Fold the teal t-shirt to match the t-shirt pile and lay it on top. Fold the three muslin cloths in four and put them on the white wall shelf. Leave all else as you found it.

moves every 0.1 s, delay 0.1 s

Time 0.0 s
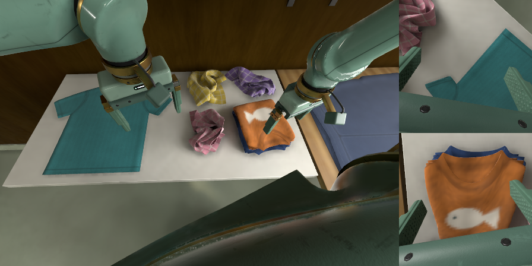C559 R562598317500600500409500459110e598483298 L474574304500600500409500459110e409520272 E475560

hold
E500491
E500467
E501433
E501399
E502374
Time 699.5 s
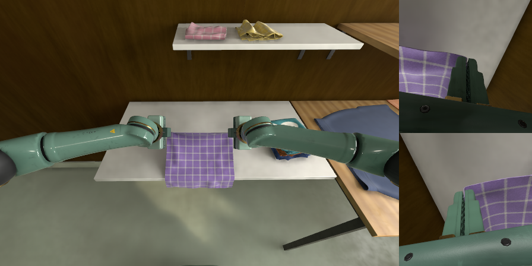C548 R533618360486573567500567426002e603565289 L468618359514573566500433574002e397565289 E500548

R500499505 L500499504
R500500506 L500500506
R500499506 L500499507
R500499506 L500499506
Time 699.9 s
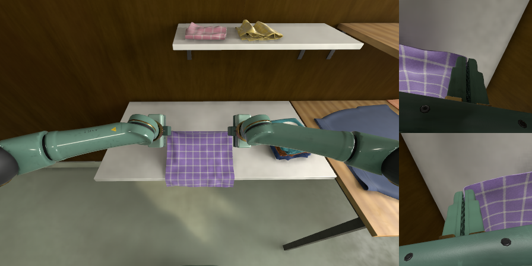C548 R533618362486573567500567426002e602565290 L468618361514574566500433574002e398565290 E500548

R500499506 L500499506
R500500506 L500500506
R500500505 L500499505
R500499503499500500500 L500499503
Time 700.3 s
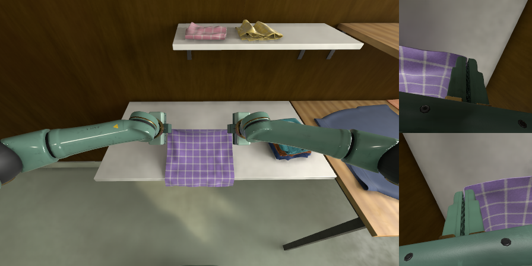C548 R533618365486573567500567426002e601565290 L468618364514573566500433574002e400565291 E500548

hold
R500499500
hold
L500500500500500501500
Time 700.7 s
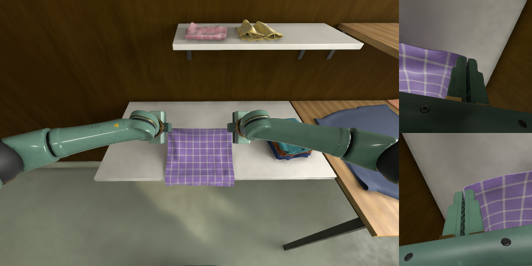C548 R533618365486574566500567425002e601565291 L468618364514573566500433574002e400565291 E500548

hold
hold
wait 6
R500500501 L500499501
R500500503 L500499503
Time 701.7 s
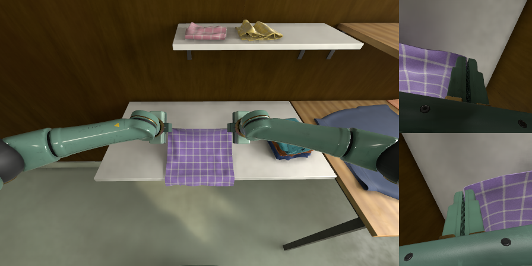C548 R533618365486574566500567425002e601565291 L468618364514574566501433574002e400565291 E500548

R500500504501500500500 L500499504500500499500
R500499504 L500500504
R499500504 L499500504
R499500503 L499500503
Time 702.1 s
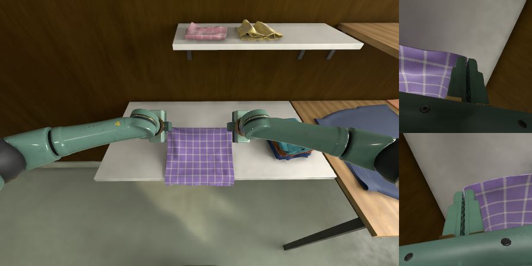C548 R533618367486573566500567426002e600565291 L468619366514574566500433574002e401565291 E500548

R500500499 L500499500
R500499494 L500499495
R501500489501500500500e505499498 L500500490501500500500
R500500486 L500500488
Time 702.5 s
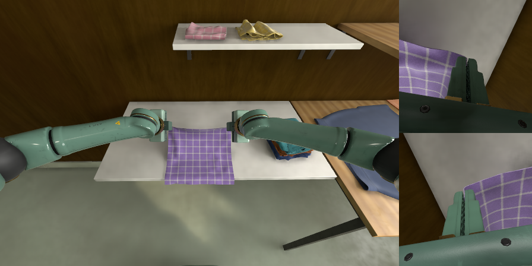C548 R532619366486573567500567426002e601565291 L468618366514574566500433574002e400565291 E500548

R500500485501500500500 L501500486501500500500e494500496
R500499485 L500499486502500500500e494499496
R500500485502500500500 L500500486
R499499485 L500500486501500500500
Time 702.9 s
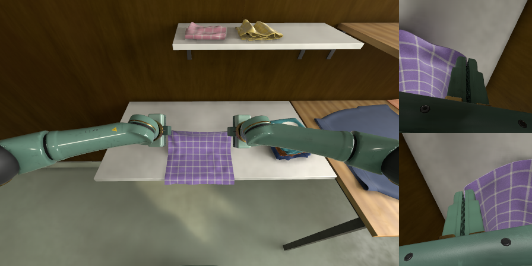C548 R533619360486572568500568427002e603565289 L468618360514572568500431573002e397565289 E500548

R500499485502500500500 L500499486502500500500
R500499486502500500500 L500499485502500500500
R500500488 L500500487
R500499491501500500500 L500499491501500500500
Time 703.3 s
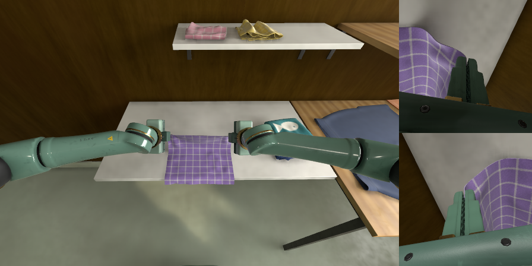C548 R532618354486570570500570429002e606567287 L468618354514571569500430571002e395567287 E500548

hold
L500500498
hold
hold
hold
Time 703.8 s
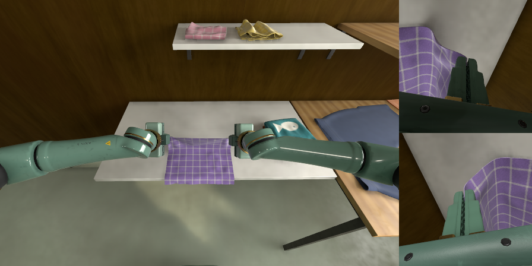C548 R532618353486570570500571429002e606567286 L468618353514570570500429571002e395567286 E500548

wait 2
R500499496501500500500 L500499496501500500500
R500500492502501500500 L500499493502500500500
R500500488503501500500 L500500489503500500500
R500500486504500500500 L501501486504500500500
R499501485504500500500 L501502485504500501500
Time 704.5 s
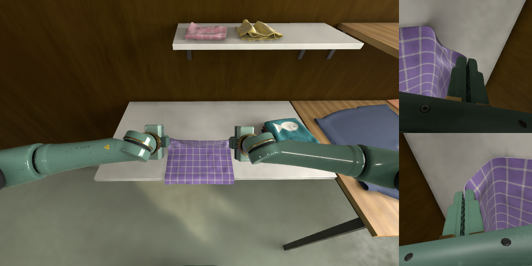C548 R533618349487568572500573431002e607569284 L468618350514568572500427569002e393569284 E500548

R500502485505500500500 L501502485505500500500
R500503486506500500500 L500503486506500500500
R500504486506500500500 L499504486506500500500
R499505486506500500500 L500505486506501500500
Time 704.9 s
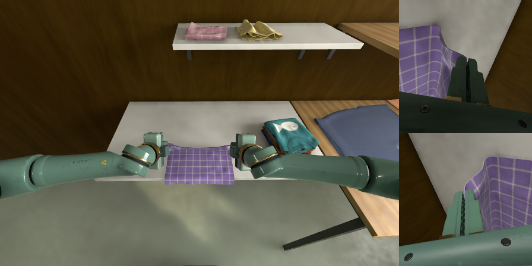C548 R533620343487563577500578437002e609573280 L468620343514563577500423563002e392573280 E500548

R500505486506500500500 L501506486506501500500
R500506486506500500500 L500507486506500500500
R500507487507500500500e501509492 L500507487507500500500
R500508488507500500500 L500508487507500500500
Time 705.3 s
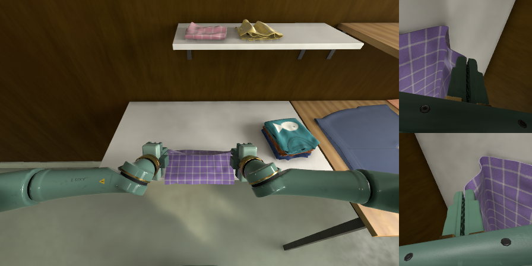C548 R532622338487556582500582443002e609577276 L468622338514556582500417556002e391577276 E500548

R500508488506500500500 L500508488506500500500
R500509488506500500500 L500509488506500500500
R500509489507500500500 L500509489507500500500e502509494
R499510490507500500500 L500510489507500500500
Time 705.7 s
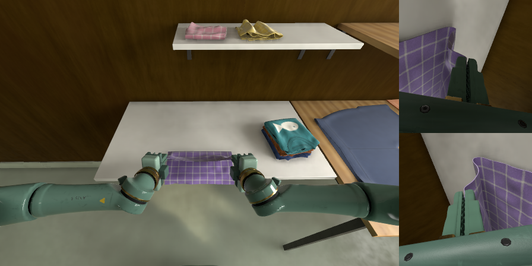C548 R532626333487548587500587451002e609582273 L468626333514548586500413549002e391582273 E500548

R499510490506500500500 L501510490506500500500
R500509491505500500500 L501509492505500501500
R500506494504500500500 L500506494504500501500
R500503497
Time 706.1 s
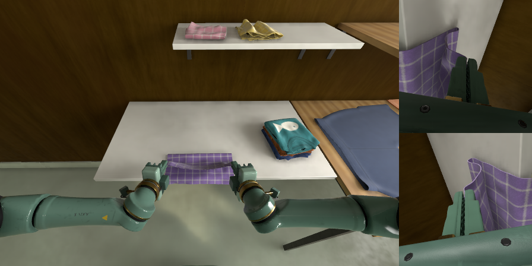C548 R532630329487541590500591459002e608585270 L468630330514541590501409541002e393585270 E500548

hold
L500500500
hold
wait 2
R501501499501500500500 L500501499501500500500
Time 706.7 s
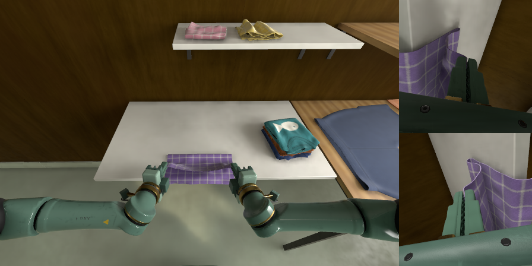C548 R532630329487540591500591460002e608586269 L468630329514540591501409540002e393585270 E500548

R501503498502500500500 L500503498502500499500
R500506496503499500500 L499505496503500499500
R500507495504499500500 L500506495504500500500
R500507495505500500500 L500507494505500500500
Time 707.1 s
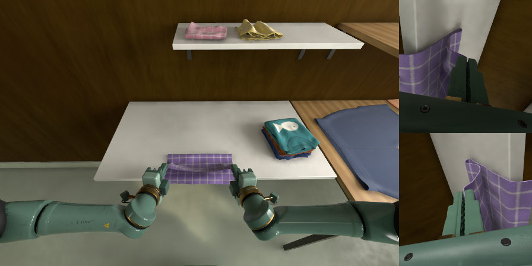C548 R533632328486536592500593463002e608587268 L468632328514536592500407537002e393587268 E500548

R500507495505500500500 L500507494505500500500
R500507495505500500500 L500507494505500500500
R500506495505500500500 L500507495505500500500
R501507494505500500500 L500507494504500500500
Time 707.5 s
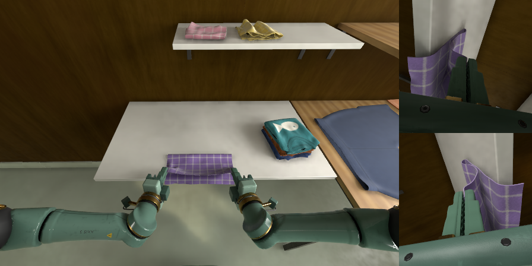C548 R533635326486530594500595470002e606590266 L468635326514530594500405530002e395590266 E500548

R500507494505500500500 L500506494504500500500
R500506494505500500500 L500506494505501500500
R500506494505500500500e496504498 L500507494505500500500
R500506494505500500500 L500506494505500500500
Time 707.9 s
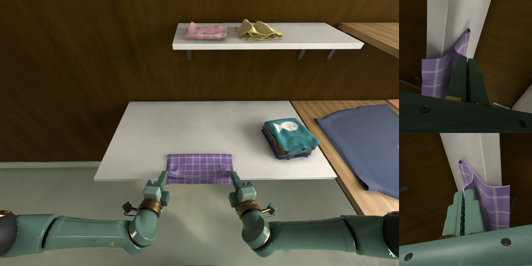C548 R533638324486523596500597477002e605592264 L468638324514524596500403524002e396593264 E500548

R500506494505500500500 L500506493505500500500
R500506493505500500500 L500506493505500500500
R500506493505500500500 L501506493505500500500
R500505494504500500500 L500504495504500500500
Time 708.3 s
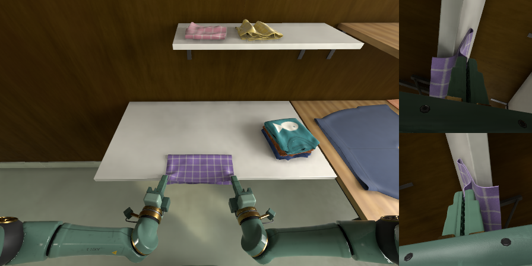C548 R533641321486516598500599484002e603595262 L468641321514517598500401517002e398596262 E500548

R500503496503500500500 L500503496503500500500
R500501498
hold
hold
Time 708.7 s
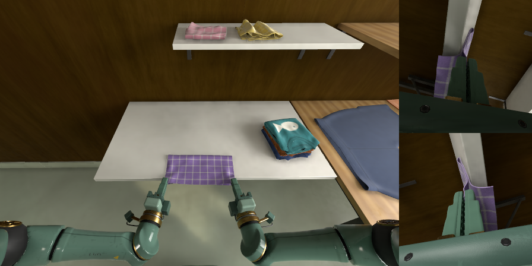C548 R533642320486514598500599486002e602596261 L468642320514514598500401514002e399597261 E500548

hold
R500498499500500500510
R500497499
L500500499
R501499499
R501498496
